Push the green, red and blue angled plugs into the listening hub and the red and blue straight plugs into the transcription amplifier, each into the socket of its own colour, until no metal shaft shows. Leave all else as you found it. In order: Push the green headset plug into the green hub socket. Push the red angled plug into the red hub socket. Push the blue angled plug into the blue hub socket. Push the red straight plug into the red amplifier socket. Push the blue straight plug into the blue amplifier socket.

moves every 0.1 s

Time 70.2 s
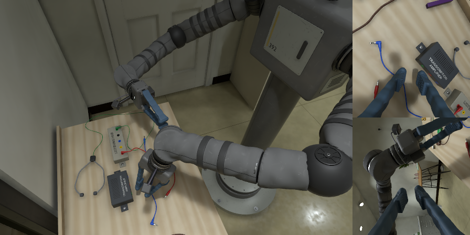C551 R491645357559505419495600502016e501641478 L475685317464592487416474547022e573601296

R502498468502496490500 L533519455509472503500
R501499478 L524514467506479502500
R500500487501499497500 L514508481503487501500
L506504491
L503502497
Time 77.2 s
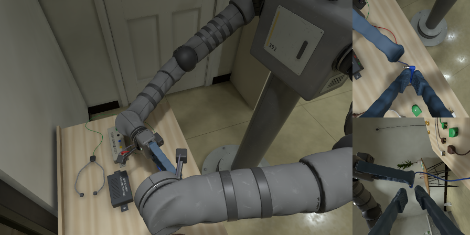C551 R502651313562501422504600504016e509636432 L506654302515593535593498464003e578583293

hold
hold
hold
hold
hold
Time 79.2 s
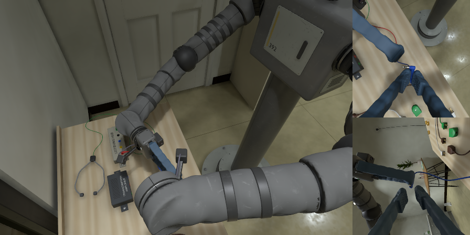C551 R502651314562501422504600504016e509636432 L506654302515593535593498464003e578583293

hold
hold
hold
hold
hold
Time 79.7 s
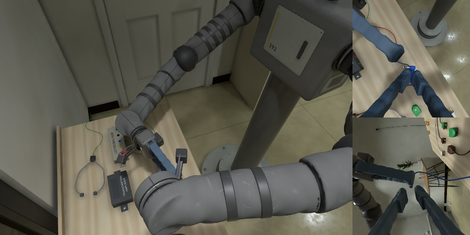C551 R502651314562501422504600504016e509636432 L506654302515593535593498464003e578583293

hold
hold
hold
hold
hold
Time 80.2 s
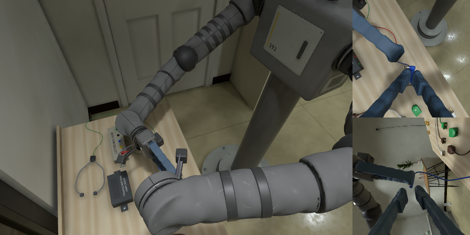C551 R502651314562501422504600504016e509636432 L506653302515593535593498464003e578583293

hold
R503499497501499502496
R505499494502498504500
R509498489503497506500
R511499486503497507500
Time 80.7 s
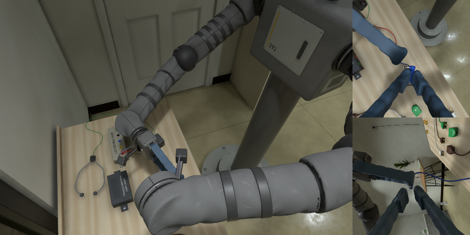C551 R504650311564505423500600506012e509634430 L506654302515593535593498464003e578583293

R511499487503498505500
R509500490
R505500494
hold
hold
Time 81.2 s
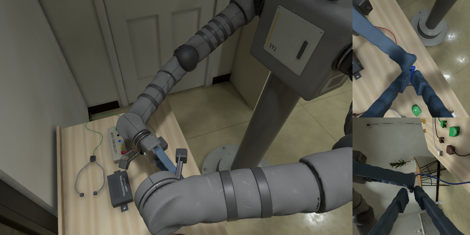C551 R507650308565509424496600508012e509632427 L506653302515593535593498464003e578583293

hold
R500500500500500500488
hold
hold
hold
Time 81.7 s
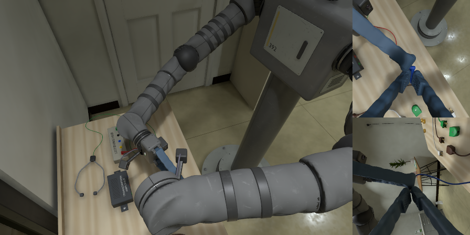C551 R507650308565509424496600508001e509632427 L506653302515593535593498464003e578583293

hold
hold
L500500500500500500504
hold
L500499499
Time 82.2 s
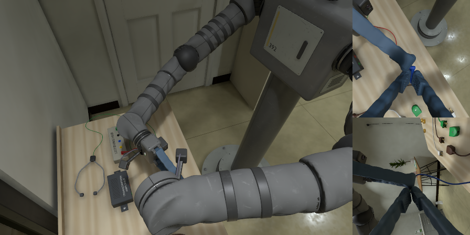C551 R507650308565509424496600508001e509632427 L506654302515593535593498464003e578583293

L500497497
R500500500502501497500 L500493495500497500511
R500500500505502492500 L500491492502492499500
R500500500511505481500 L500490491505482498500
R500500500519509467500 L501492493510471495500
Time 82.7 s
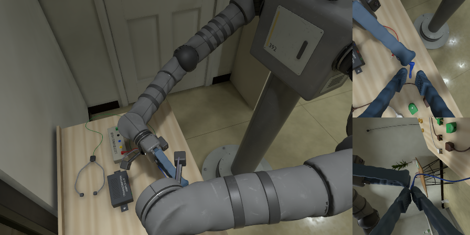C551 R506650308563507423508598516001e509633428 L506651300512591539597498475018e579582292

R500501500525511456500 L501494495514461493500
R500500500527512448500 L501495497517456490500
R500500500527511444500 L501495497519455488500
R500500500527510442500 L501496498521455485500
R500500500525508440500 L501497499524456483500
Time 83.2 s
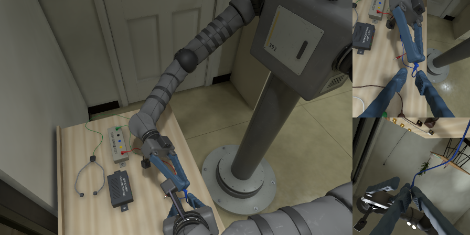C551 R506650308551496414572556541001e510642437 L506649299495578562593482531018e588589286

R500500500524506439500 L501498501526458481500
R500501500522505438500 L501498503527460479500
R500501500520503438500 L501499505529462478500
R500502500518502437500 L502499506530464476500
R500502500516501438500 L502500506531467476500
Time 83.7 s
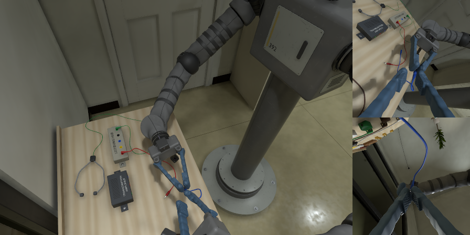C551 R506651308537484409587471541001e513650444 L507648300476555580555440558018e598599281

R500501500513500444500 L502499505529472477500e522519493
R501501500509499455500 L501499504525479482500
R500501500506499469500 L501499502517486488500
R500501500503499483500 L501500501510493493500
hold
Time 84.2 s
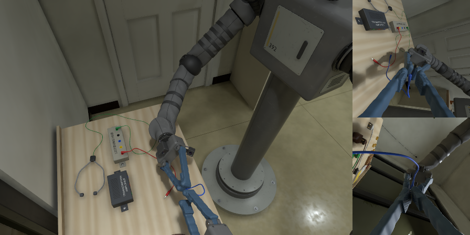C551 R507651308528478407560428535001e516655447 L507648302466538586527417548018e604605279

hold
hold
hold
L499502503
L498504506
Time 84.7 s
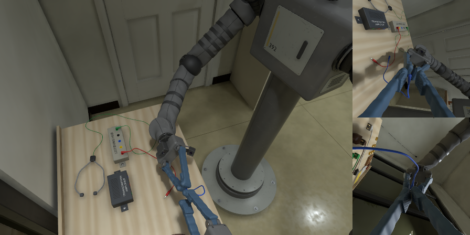C551 R507651308528477407559428535001e516655447 L507648302466538586527416548018e604605279

L496506511501500500500
L495507513
L496506512
L497504509
hold
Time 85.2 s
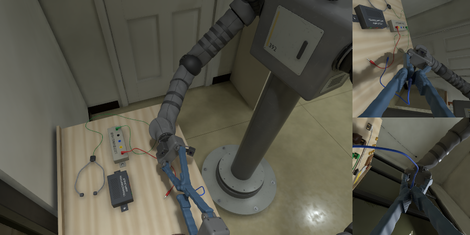C551 R507651308528477407559428535001e516655447 L506651306466537586527416547018e604607279

L499501502
hold
hold
L500500500500500500482
hold
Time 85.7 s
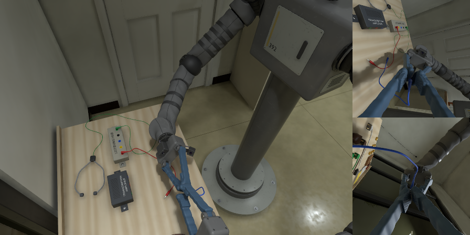C551 R507651308528477407559428535001e516655447 L506651307466537586527416547018e604607279

hold
hold
hold
hold
hold
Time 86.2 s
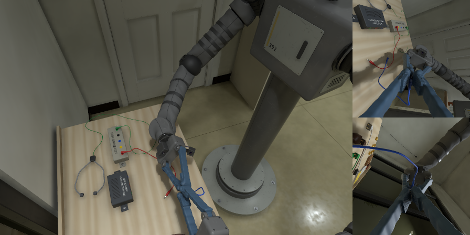C551 R507651308528477407559428536001e516655447 L506651307466537586527416547006e604607279

hold
R500500501500500500510
R500500501500500500508
hold
R500500500
hold
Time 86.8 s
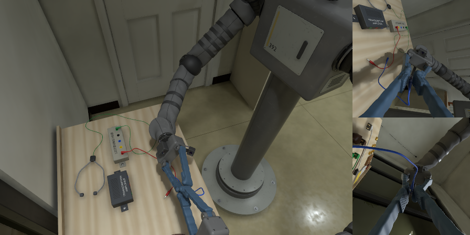C551 R506651308528477407559428536014e516655447 L506651307466537586527416547006e604607279

hold
R499501503500500500508
R497502508
R496503514
R495504517
R496504515
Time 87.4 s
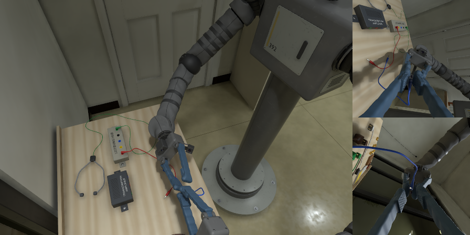C551 R505652311528477407559428535022e515655450 L506651307466537586527416547006e604607279

R497503510
hold
hold
hold
R497499509 L503495505499499501500
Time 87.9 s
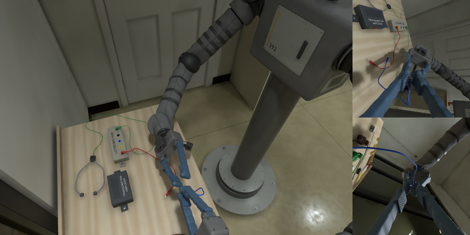C551 R505653314528477407559428536022e515656452 L506651307466537586527416547006e604607279

R493498521e498504520 L506488511497498501500
R486498541501501500500 L511477521493497501500
R479499557503501499500 L515467529490496501500
R471502568506503498500 L519459536487496501500
R464504573510505498500 L521455539486495500500
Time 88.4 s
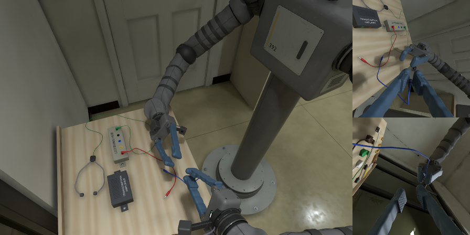C551 R497652333526481405559425531022e512656468 L511640317461547580525422558006e616601275

R459507574513507497500 L522454540486495500500
R456508574515508497500 L521455541486495500500
R455509573516508496500 L519459540487495501500
R454509573516509496500 L513467539486495501500e512472500
R454509574516509496500 L498485537486496500500e493476502
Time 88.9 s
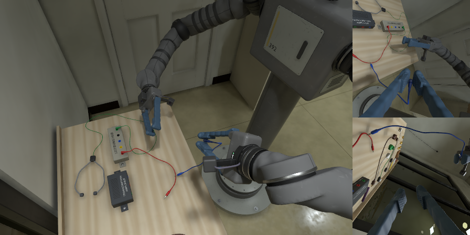C551 R480656362514501401558419507022e506643498 L518624332455561565521436574006e629589274

R454509574516510496500 L482505534486496500500e474480504
R453510574516510496500 L466524531486496500500
R453510574516511496500 L457535529486495500500
R455510573516511496500 L452541528486495500500
R457509571515510497500 L450544528486495500500
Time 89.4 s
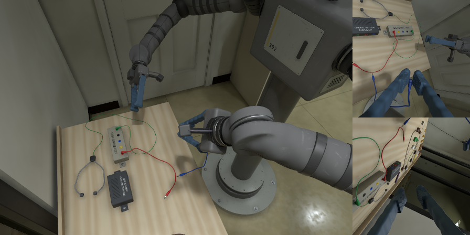C551 R461660391500522403552417481022e507625520 L503634345453573550516451586006e613583276

R464507559512509497500 L450545528486495500500
R473506544509507498500 L450545528485495500500
R484504526 L450545528485495500500
L450545527485495500500e433494540
L450545527485495500500
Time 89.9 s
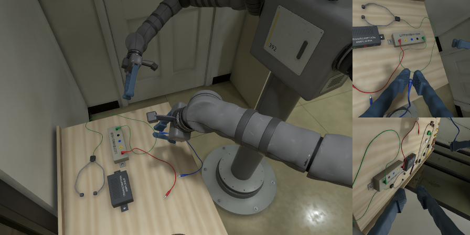C551 R452662405493532405549418469022e509616527 L484652356451581532510469594006e586581288

R499500501501500500500 L450545527485495500500
L450544527485495500500
L450545527485495499500
R500500500 L451544527485495499500
L453543526485496499500
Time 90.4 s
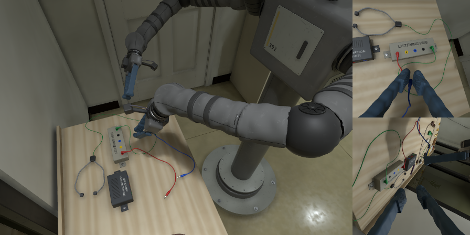C551 R452662406493532406549418469022e509616527 L464670366452587513504488599006e561584309

L461535521488497500500
L471526516491497500500
L483515509
L491508504497499500500
L497503501
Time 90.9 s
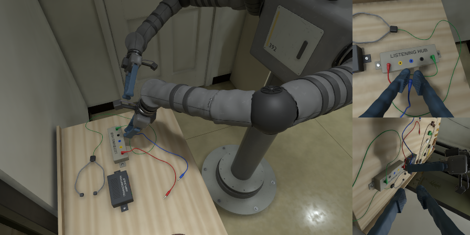C551 R452662406493532406549418469022e509616527 L454678372452587502501498600006e550590326

hold
hold
L494501500
L486503500
L475506500
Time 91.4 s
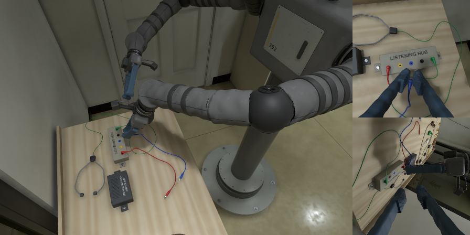C551 R452662406493532406549418469022e509616527 L452679372452588502501498600006e550591328

L468508500
L469510499
L476512500
L486512500
L493512500
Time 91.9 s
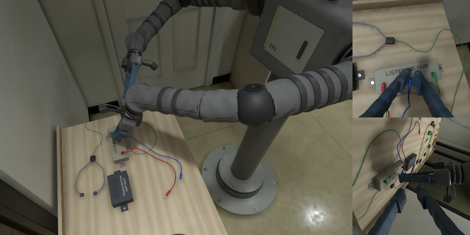C551 R452662406493532406549418469022e509616527 L442683371452588502501498600006e546599338

L497510500
L499508500
L499506500
L500505499
hold
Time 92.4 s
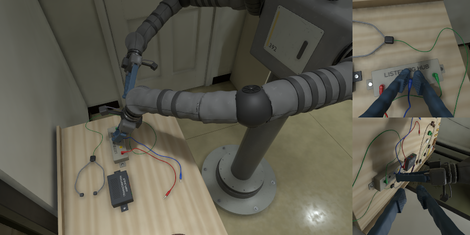C551 R452662406493532406549418469022e509616527 L442685372452588502501498600006e546601339

hold
hold
L500504500
L500506500
L500508500
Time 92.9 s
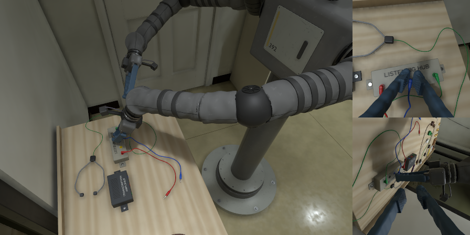C551 R452662406493532406549418469022e509616527 L442686372452588502501498600006e546602339

L500509500
hold
hold
hold
L500509500
